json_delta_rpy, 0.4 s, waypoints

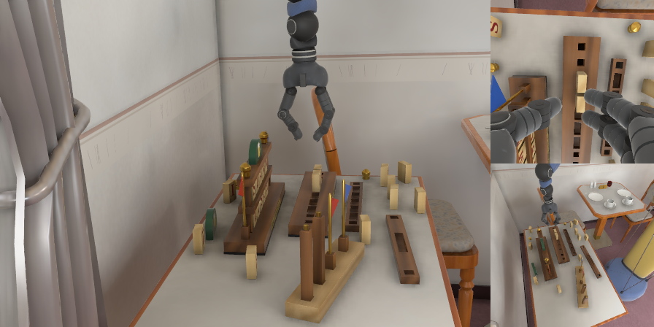R 660 -584 168, -3 2 -100, -94 34 3, 28, tips 0 -25 176, 15 25 178, -15 25 178. Base. Camera 979 854 541, -10 -95 -29, -99 12 -5

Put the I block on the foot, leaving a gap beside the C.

{"arm": {"position": {"x": 85.7, "y": 2.3, "z": 45.6}, "rotation": {"roll": -0.4, "pitch": 0.0, "yaw": -4.9}, "thumb": {"thumb_x": 0.0, "thumb_y": -0.1, "thumb_z": 0.0}, "index": {"index_x": 0.0, "index_y": 0.1, "index_z": -0.1}, "middle": {"middle_x": 0.0, "middle_y": 0.1, "middle_z": -0.1}}, "base": {"forward": -0.9, "left": 0.0, "turn_left": 0.0}}
